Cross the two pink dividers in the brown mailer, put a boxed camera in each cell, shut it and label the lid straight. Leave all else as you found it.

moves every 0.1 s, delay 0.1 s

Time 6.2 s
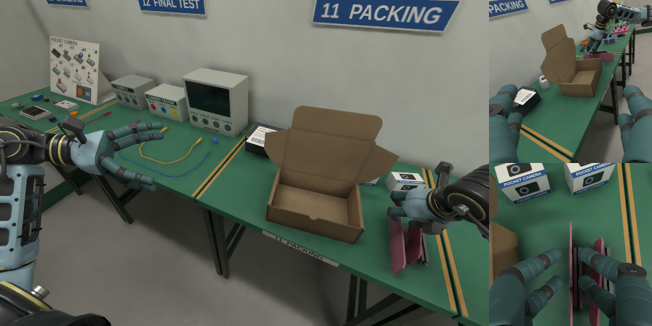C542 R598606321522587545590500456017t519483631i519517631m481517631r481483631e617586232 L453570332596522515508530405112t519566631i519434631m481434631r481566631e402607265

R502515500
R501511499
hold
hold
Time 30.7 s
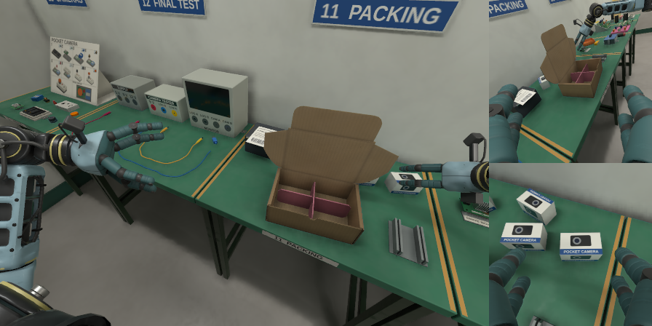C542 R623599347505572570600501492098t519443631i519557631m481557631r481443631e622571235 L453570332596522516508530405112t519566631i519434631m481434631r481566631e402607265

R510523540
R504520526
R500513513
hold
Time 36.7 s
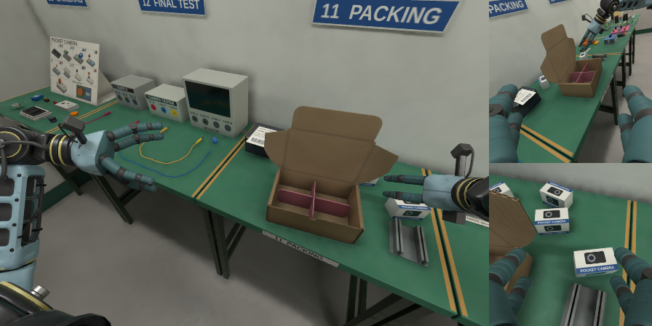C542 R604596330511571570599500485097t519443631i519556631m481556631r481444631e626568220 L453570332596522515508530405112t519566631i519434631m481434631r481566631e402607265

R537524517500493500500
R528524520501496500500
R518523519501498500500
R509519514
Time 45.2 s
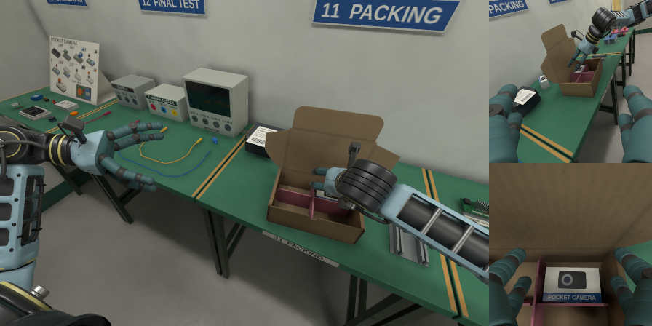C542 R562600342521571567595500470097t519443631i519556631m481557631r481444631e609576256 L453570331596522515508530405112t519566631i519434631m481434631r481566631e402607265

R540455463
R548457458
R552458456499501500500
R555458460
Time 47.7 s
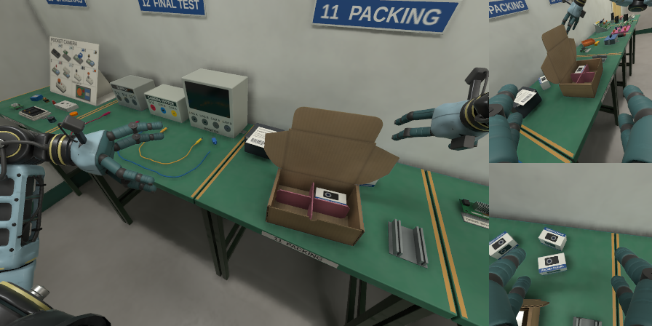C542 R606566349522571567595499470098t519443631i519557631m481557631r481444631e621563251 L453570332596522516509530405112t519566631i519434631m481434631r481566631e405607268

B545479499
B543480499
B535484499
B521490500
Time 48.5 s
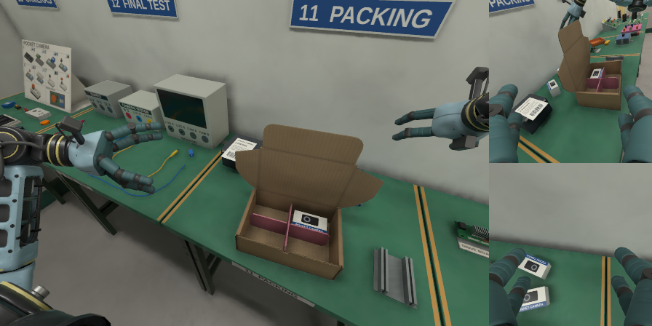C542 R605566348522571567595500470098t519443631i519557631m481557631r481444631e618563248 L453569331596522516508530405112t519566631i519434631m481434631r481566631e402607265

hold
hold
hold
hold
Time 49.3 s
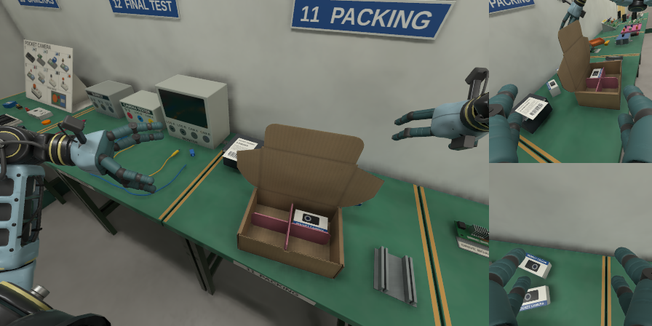C542 R605567349522571567595500470098t519443631i519557631m481557631r481444631e618563248 L453570331596522515508530405112t519566631i519434631m481434631r481566631e402607265

R484522519495508503500
R478533528493512504500
R476546533491516505500
R476555533491517505500
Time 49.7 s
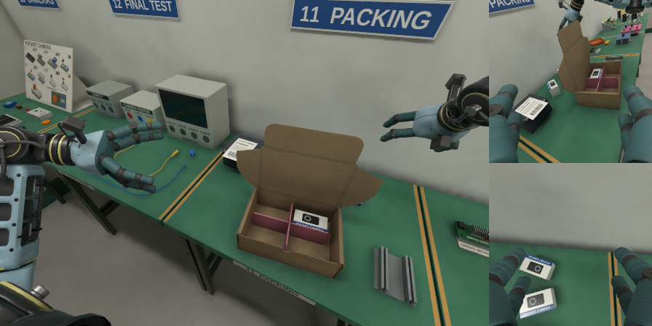C542 R600575355525576560592501461098t519443631i519557631m481557631r481444631e611564259 L453570332596522516508530405112t519566631i519434631m481434631r481566631e402607265

R475560531491518505500
R472560529491517505500
R468555528492516504500
R467547527493513504500
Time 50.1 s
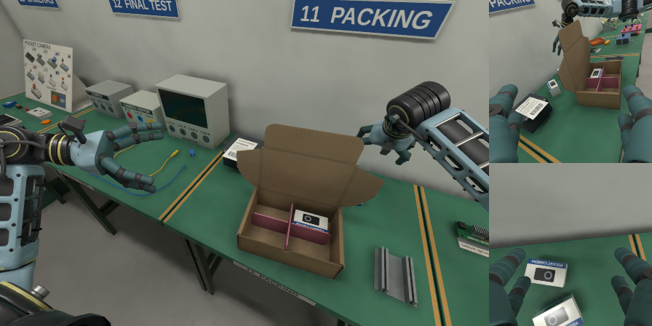C542 R592594366530584546582501443098t519443631i519557631m481557631r481444631e596567271 L453570331596522516508530405112t519566631i519434631m481434631r481566631e402607265

R477537521496509502500
R489527514
R499516506
R502508502
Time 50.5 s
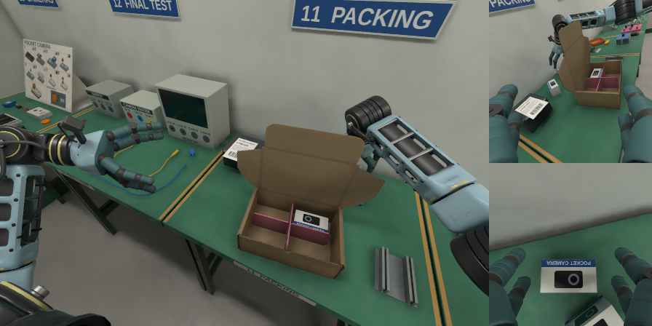C542 R585607372533587538576500435098t519443631i519557631m481557631r481444631e585567277 L453570331596522516508530405112t519566631i519434631m481434631r481566631e403607264

hold
hold
hold
hold
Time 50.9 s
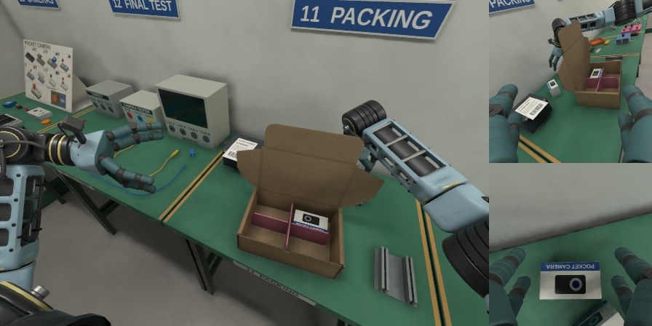C542 R586608373533586538576500435098t519443631i519557631m481557631r481444631e584568277 L453570331596522515508530405112t519566631i519434631m481434631r481566631e402607265

R500504498t500503501i500496501m500496501r500504501
R500509498500499501500t500511502i500484502m500484502r500516502
R500513498t500503501i500495501m500495501r500505501
R500514499t500511501i500483501m500483501r500517501
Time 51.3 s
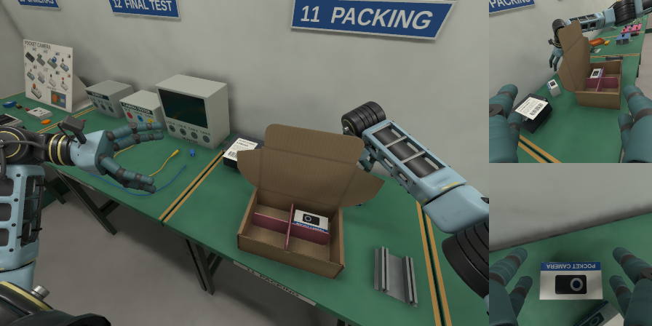C542 R585610373532587538577500436083t519449633i519549633m481549633r481451633e584569277 L453570331596522515508530405112t519566631i519434631m481434631r481566631e402607265

Rt500497498i500506498m500505498r500494498
R500505499m500507498r500493498
Rm500508498r500492498
Rm500504499r500496499
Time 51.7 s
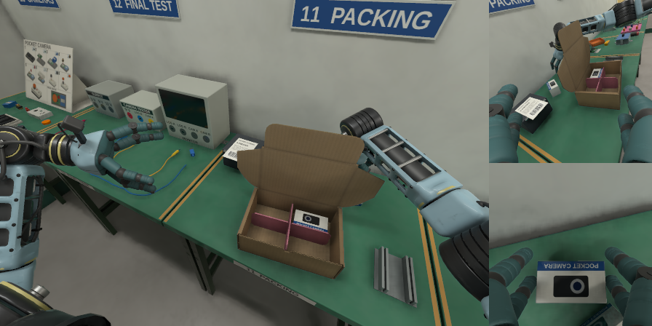C542 R585613373532587538577500436086t519448631i519550631m481552631r481448631e584570277 L453570331596522516508530405112t519566631i519434631m481434631r481566631e402607265

Rt500499500i500502500m500501500r500499500
Rm500499500
hold
Rm500493500r500507500
Rm500487501r500512501
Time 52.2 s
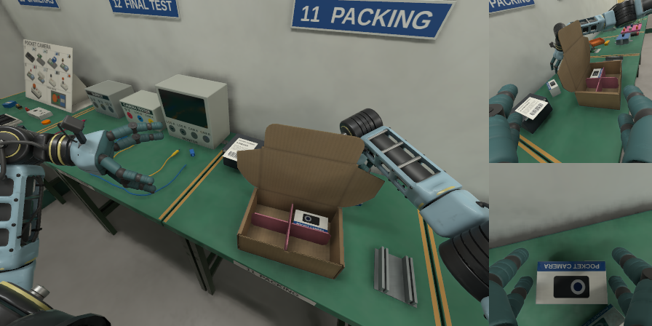C542 R585613373532587538577500436091t519446631i519554631m481553631r481447631e584570277 L453570331596522515508530405112t519566631i519434631m481434631r481566631e402607265

Rm500487501r500512501
Rm500487501r500510500
Rm500487500r500513500
hold
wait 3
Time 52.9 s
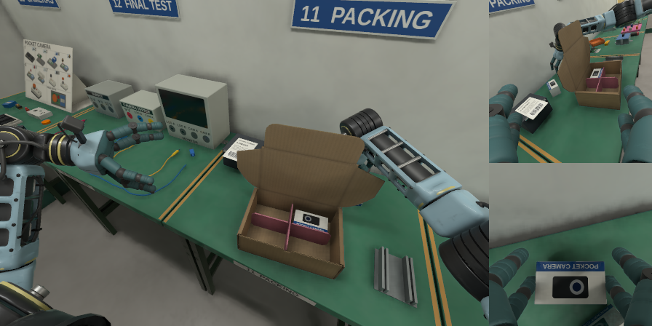C542 R585613373532587538577500436091t519446631i519554631m481546631r481453631e584570277 L453570331596522515508530405112t519566631i519434631m481434631r481566631e402607265

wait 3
R501499498
hold
hold
R502491498
R504482496500499500500
R514469487500496500500
R525459475500492500500
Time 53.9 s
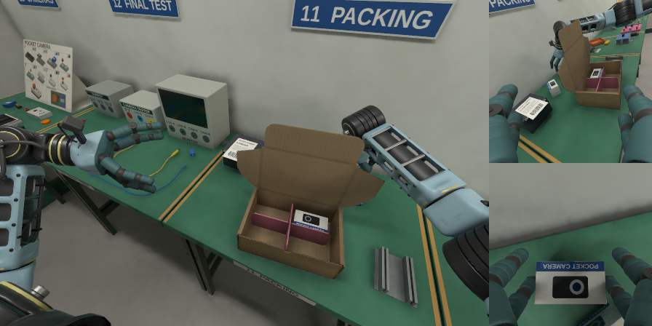C542 R586609372531587539578500437091t519446631i519554631m481546631r481453631e587568276 L453570331596522515508530405112t519566631i519434631m481434631r481566631e402607264

R534453463500489500500
R537452453500487500500e554498462
R531455443500487500500e553499455
R523459436500487500500
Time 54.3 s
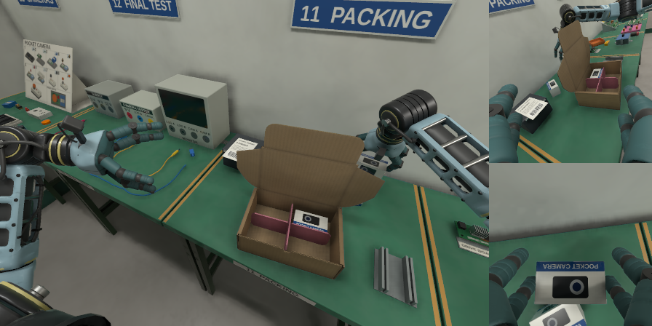C542 R597594359526586543585501448091t519446631i519554631m481547631r481453631e604567264 L453570331596522515508530405112t519566631i519434631m481434631r481566631e402607265

R512465429499489500500
R503470425498490500500
R495474423497491500500
R491476423497492500500
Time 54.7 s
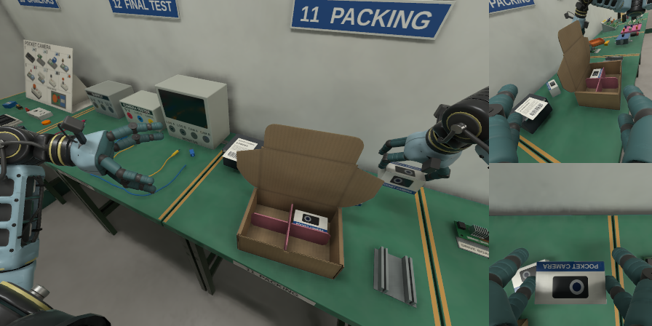C542 R599583336521586546591500458091t519446631i519554631m481547631r481453631e618567247 L453570331596522515508530405112t519566631i519434631m481434631r481566631e402607265

R485478423497493501500
R478480427497493501500
R462486440497493501500
R447493457497494501500e499493504
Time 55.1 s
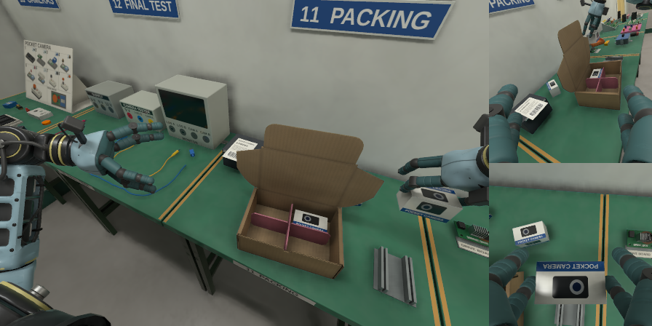C542 R592577313517587546594500466091t519446631i519554631m481547631r481453631e624564234 L453570332596522515508530405112t519566631i519434631m481434631r481566631e402607265

R434502482498496501500e492489528
R428508503e483483547
R426512518499499500500e476478557
R426514525500499500500e468478561
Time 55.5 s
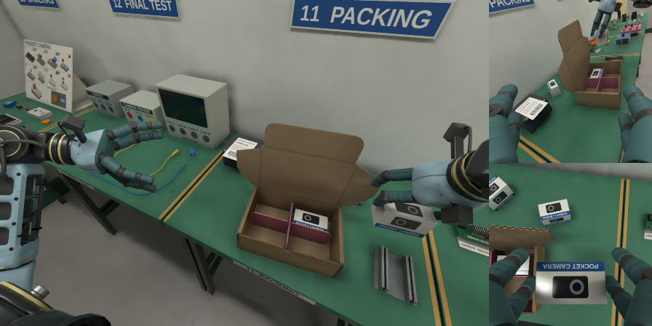C542 R570578311515588546595500469091t519446631i519554631m481547631r481453631e620559245 L453569332596522516508530405112t519566631i519434631m481434631r481566631e402607265

R427515527e459484560
R427516528e455481556
R427516529502499500500e448484553
R427516529
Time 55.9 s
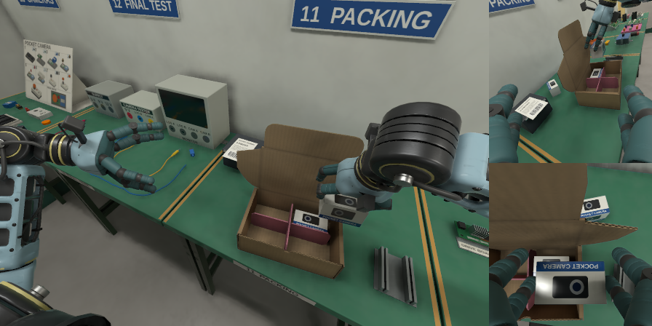C542 R547584320515588546595499469091t519446631i519554631m481547631r481453631e606553264 L453570331596522516508530405112t519566631i519434631m481434631r481566631e402607265

R429516528
R434515526
R451516520
R470516513
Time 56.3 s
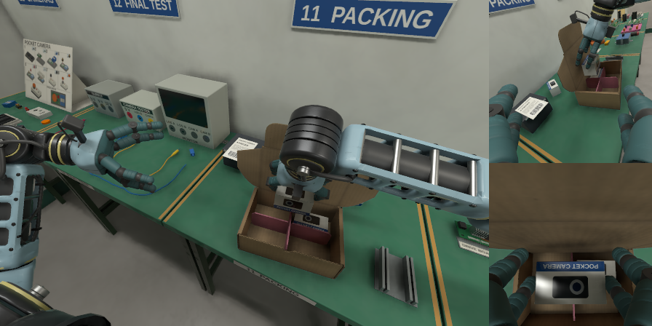C542 R526589329516587546595499470091t519446631i519554631m481547631r481453631e588552276 L453570331596522516508530405112t519566631i519434631m481434631r481566631e402607265

R486512507
R495506502501500501500
hold
hold
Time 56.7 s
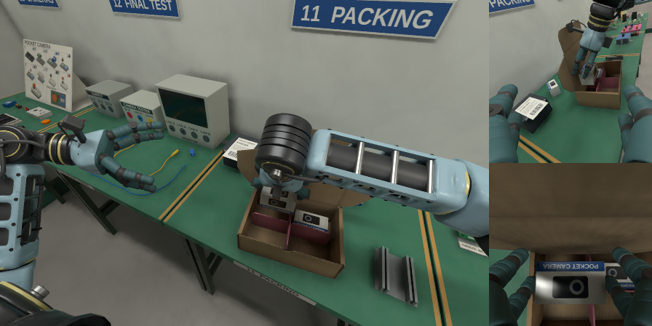C542 R522592331515587547595500470091t519446631i519554631m481547631r481453631e585553278 L453569331596522516508530405112t519566631i519434631m481434631r481566631e402607265

hold
hold
R499504501
R497509503500499500500
R497518503
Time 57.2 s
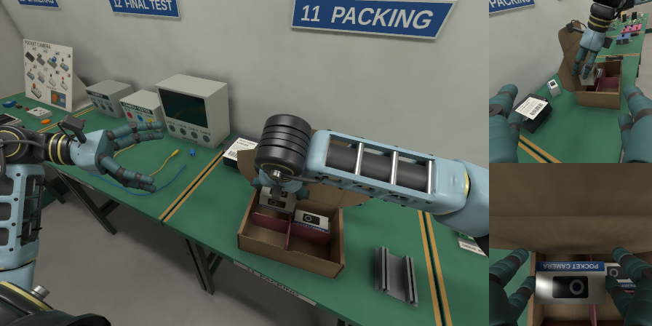C542 R522592332515587547595500470091t519446631i519554631m481547631r481453631e584554278 L453569331596522515508530405112t519566631i519434631m481434631r481566631e402607265

R498526502
R500528500
R500525499
R501516498
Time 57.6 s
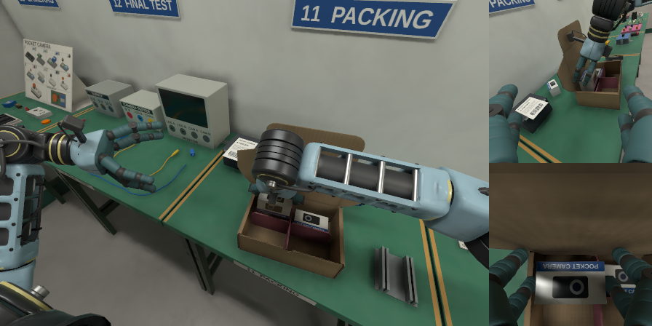C542 R521600333515587547596500470091t519446631i519554631m481547631r481453631e584558278 L453569331596522516508530405112t519566631i519434631m481434631r481566631e402607265

hold
hold
hold
R500499499
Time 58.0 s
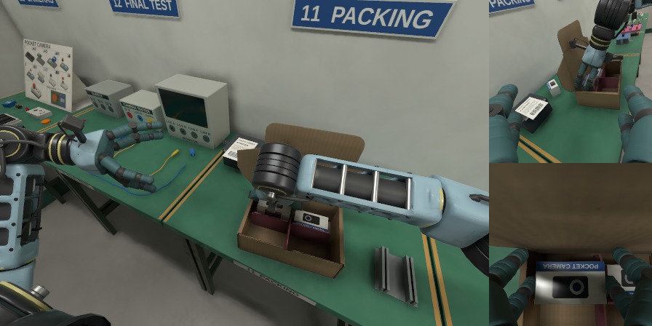C542 R521604332515587547596500470091t519446631i519554631m481547631r481453631e584559278 L453569331596522515508530405112t519566631i519434631m481434631r481566631e402607265

hold
Rm500507500r500493500
Rm500508499r500492499
Rm500509499r500491499
Rm500504500r500493499
Rm500499500r500495499
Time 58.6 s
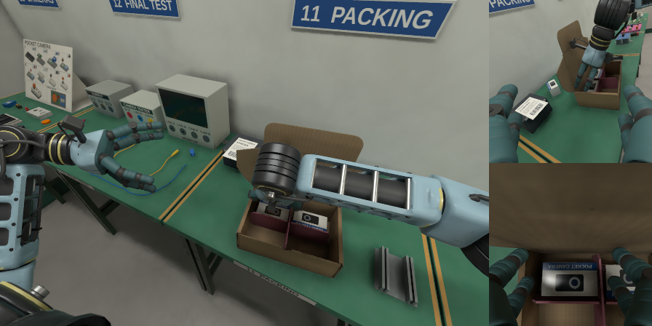C542 R521604333515587547596500471091t519446631i519554631m481555631r481446631e584559278 L453569331596522515508530405112t519566631i519434631m481434631r481566631e402607265

Rm500497501r500498500
Rm500497500r500502500
Rr500505500
Rr500505500
Rr500502500
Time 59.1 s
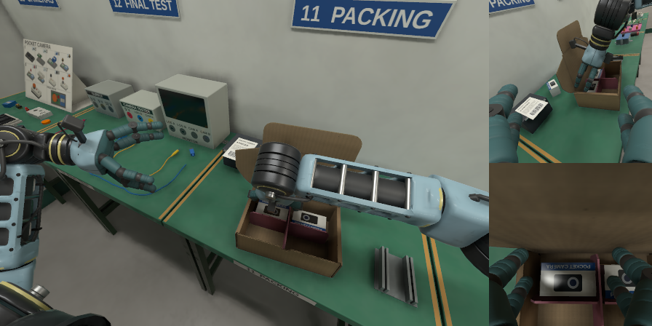C542 R521604333515587547596500471091t519446631i519554631m481551631r481448631e584559278 L453569331596522515508530405112t519566631i519434631m481434631r481566631e402607265

hold
Rr500499500
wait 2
R501492498i500501500m500503500r500497500
R503484496
R511471490
